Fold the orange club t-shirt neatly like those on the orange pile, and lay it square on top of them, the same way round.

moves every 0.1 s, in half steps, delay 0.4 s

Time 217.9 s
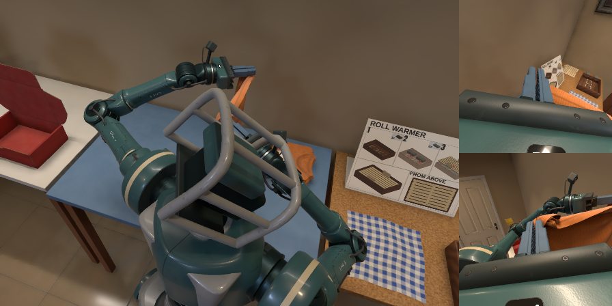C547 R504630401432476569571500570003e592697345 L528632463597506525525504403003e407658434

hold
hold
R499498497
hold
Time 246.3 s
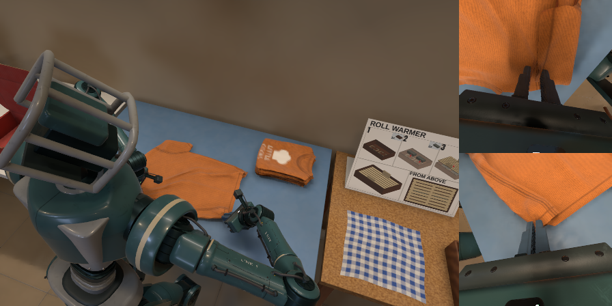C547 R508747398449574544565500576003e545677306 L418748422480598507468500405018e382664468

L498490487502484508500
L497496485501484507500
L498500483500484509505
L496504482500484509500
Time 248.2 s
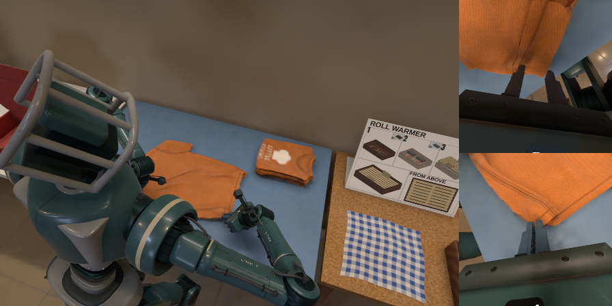C547 R508747398449574544565500576003e545677306 L416745412462593500502500400037e392668466

L494518490507502499500
L496520491504502500500
L497520494
L499518497
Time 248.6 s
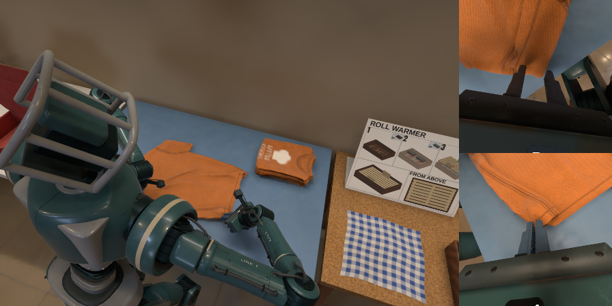C547 R508747398449574544565500576003e545677306 L416746410463593505500505400034e395669465

L501512498
hold
hold
L500502500500500500500
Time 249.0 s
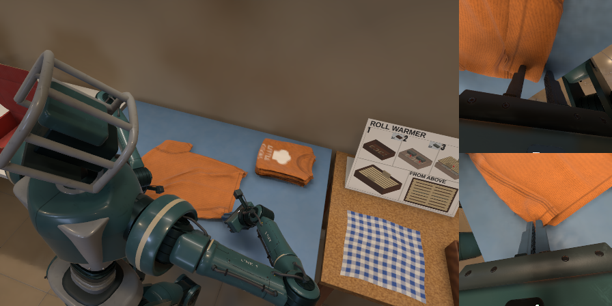C547 R508747398449574544565500576003e545677306 L415750408462592508499508400034e399672464

L500502500500500500494
L499502502
L499502506500500500489
L499502506
L501502507500500500492
L500502509
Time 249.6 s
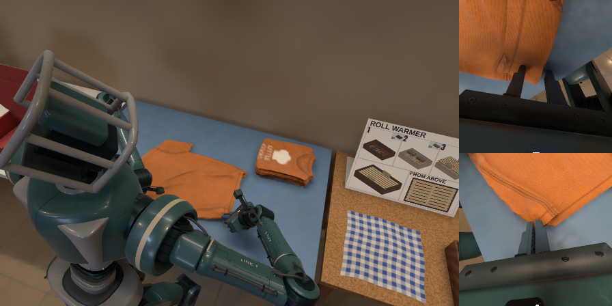C547 R508747398449574544565500576003e545677306 L415751408462592508499508400033e399673464

L498502508498500499495
L498502508
L501502507500500500496
L501502507
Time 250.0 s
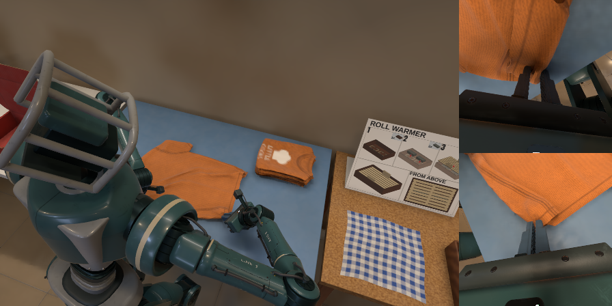C547 R508747398449574544565500576003e545677306 L415751410462592509499509400015e398672464

L499502506
hold
hold
hold
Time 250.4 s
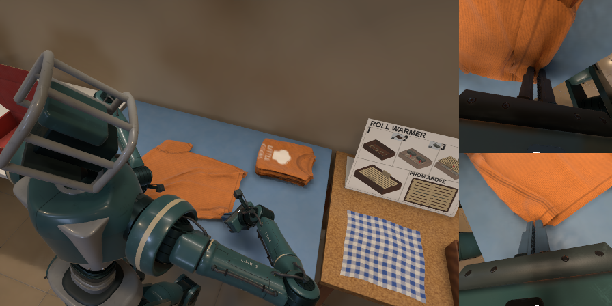C547 R508747398449574544565500576003e545677306 L415751411463592508499508400007e397671465

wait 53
L499496502497500501500
R499498502 L499488502496500500500e494486503
L501484503496500500500
R499496502500498500500 L501480503496500500495
R502496501 L500478504496500500500
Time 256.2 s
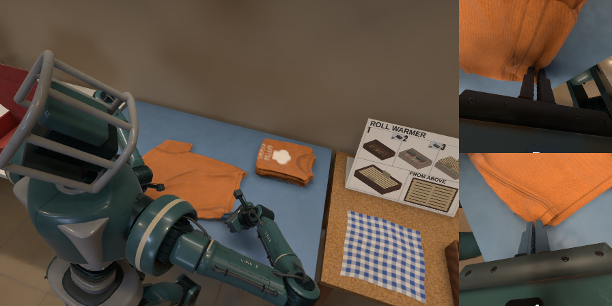C547 R508747398449574544565500576003e545677306 L415751412463592508499508400007e396671465

R501496503 L502476505494500499500
R501496503 L501476507493500501500
R499496502500498500500 L502476510493502501500
R499496502 L504476514496506500500
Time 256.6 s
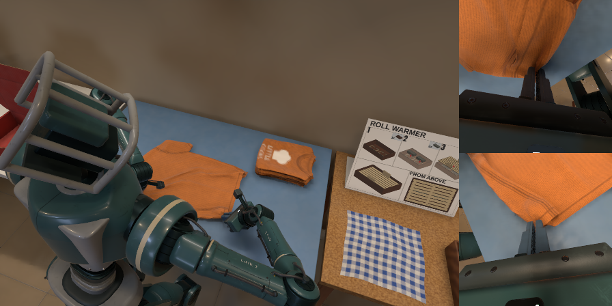C547 R508747398449574544565500576003e545677306 L415748412463593505498505400004e395668466

R501494503500496500500 L506474519499510497500
R503494504 L507472524502514496500
R502494505500496500500 L508474527501514498500
R502494505500496500500 L509480530499514497500
